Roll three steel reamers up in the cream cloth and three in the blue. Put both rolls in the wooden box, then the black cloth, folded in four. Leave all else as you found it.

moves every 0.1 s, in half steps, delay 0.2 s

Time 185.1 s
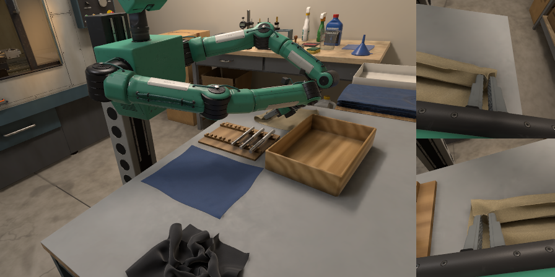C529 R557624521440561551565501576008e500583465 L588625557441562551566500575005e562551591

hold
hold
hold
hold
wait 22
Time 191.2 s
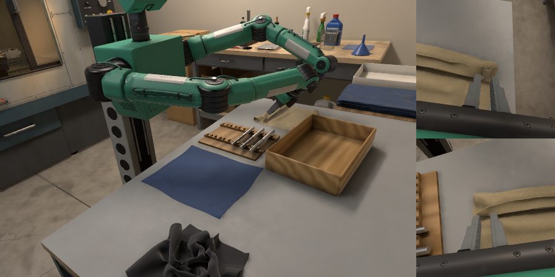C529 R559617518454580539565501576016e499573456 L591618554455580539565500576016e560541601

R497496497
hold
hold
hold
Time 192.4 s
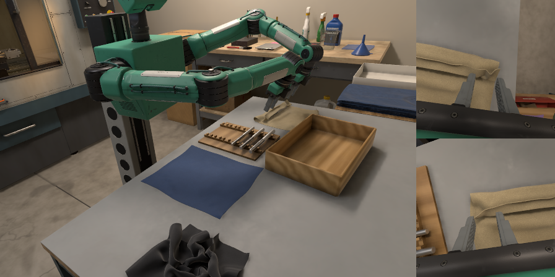C529 R558615522475594522567501574039e498565451 L587616555476594522567500574040e555538620

R487502513483502479500 L482500504483500481500
R486506511486500483500 L483506508484500485500
R486508510489500486500 L486510510486500485500
R486510510489500486500 L486510511489500486500e485524543
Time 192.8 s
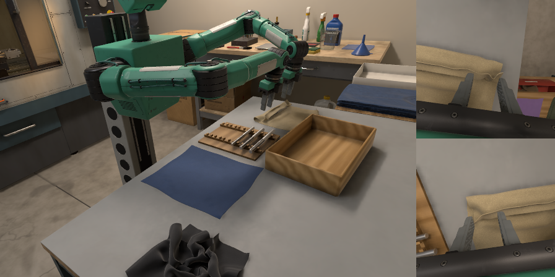C529 R555616525491599508568500574039e498560451 L584618556492599508568500573040e551540633

R488510509489500488500 L488510509489500488500e488530538
R490512509491500490500 L490512509490500492500e489528533
R491516504495500495500 L493516506495500495500
R494518499498500499500 L494518501499500496500
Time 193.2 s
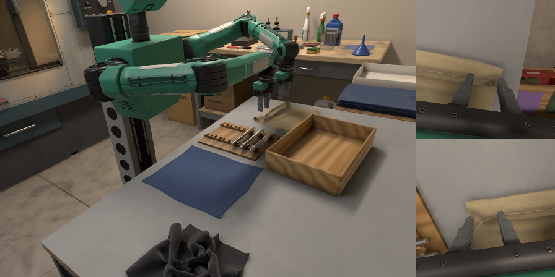C529 R553619528499600500568500573039e498557452 L582620558499600501568500573040e547545642

R498520499 L496518499500500498500
R496518501 L498516500
R496512501 L498512500
R498506499 L496508501
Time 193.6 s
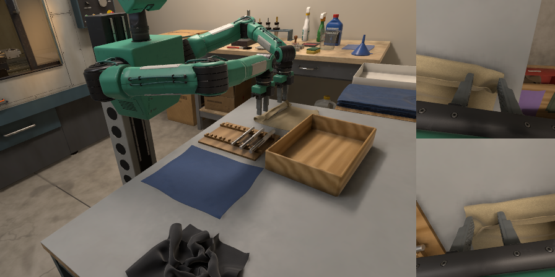C529 R553624528499600500568501573039e498559452 L581625559500600500568500573040e547547643

R498502499
hold
hold
hold
R498500499 L498498499
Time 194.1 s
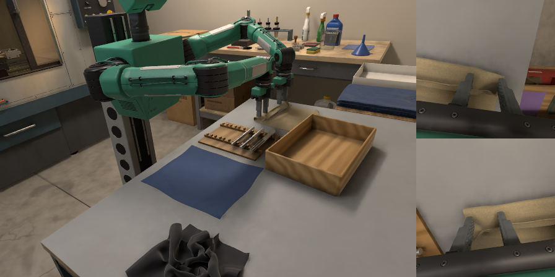C529 R553624528499600500568501573039e498560452 L581626559500600500568500573040e547547643

L498500499
R498502499 L498502499
hold
R500502498 L500500498
R501502496 L503500495
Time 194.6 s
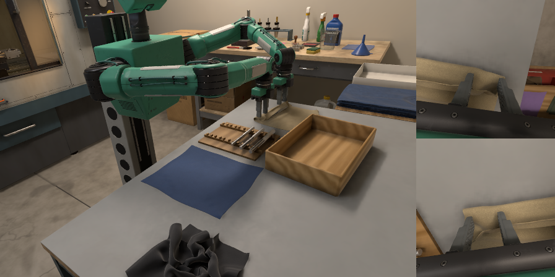C529 R553625528499600500568501573039e498560452 L581626559500600500568500573040e548548642

R506502492 L506502492
R509502487 L509502487
R513502485 L513502485
R513502485 L513502485
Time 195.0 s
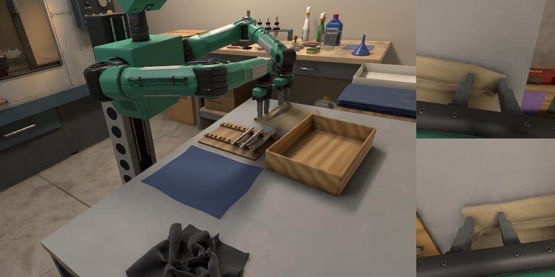C529 R555625526500600500568500573039e498561452 L583627556500600500568500573040e549548640

R513502485 L513502487
R513502485 L513502487
R513502485 L513502487
R513502485 L513502487
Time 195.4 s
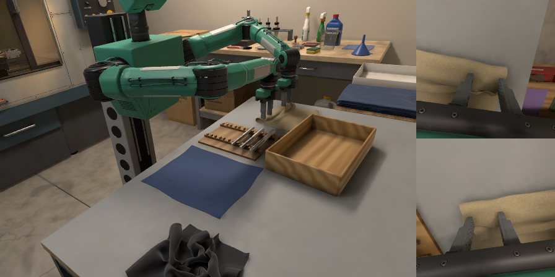C529 R558625523500600500568500573039e498561451 L586627554500600500568500573040e551547637

R513502485 L513502487
R513500485 L513502487
R513500485 L513500487
R513500487 L511500487
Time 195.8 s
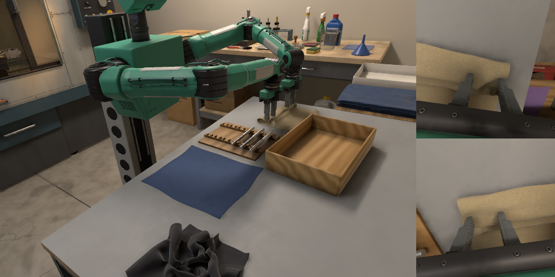C529 R562625520499600500568500573039e498561451 L590627550500600500568500573040e552548633

R511500487 L511500487
R508500490 L508498490
R503500493 L504498493
R499498496
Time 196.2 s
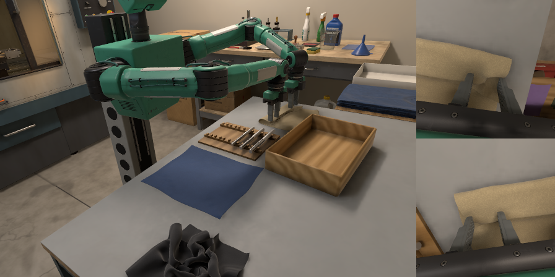C529 R564626517499600500568501573039e498562451 L592627548500600500568500573040e554548630

hold
L496498501
hold
hold
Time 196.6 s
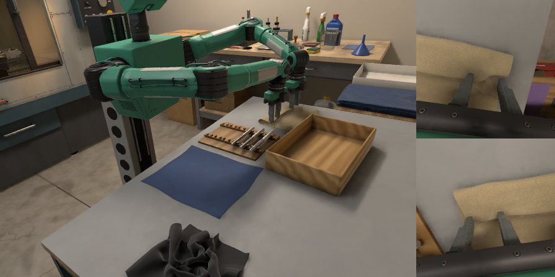C529 R564626517499600500568501573039e498562451 L593627548500600500568500573040e554548630

hold
R498494500 L496494501
R497490503 L496492501
R495488505500500498500 L495488503
R494486508 L491484506
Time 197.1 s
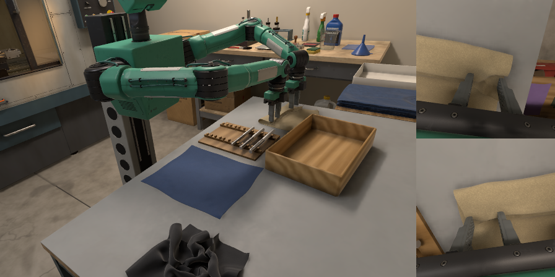C529 R564625517499600500568501573039e498561451 L593627548500600500568500573040e554548630

R488490511 L484486510
R481494515 L480492513
R481500515 L483498514
R486502510 L488502511
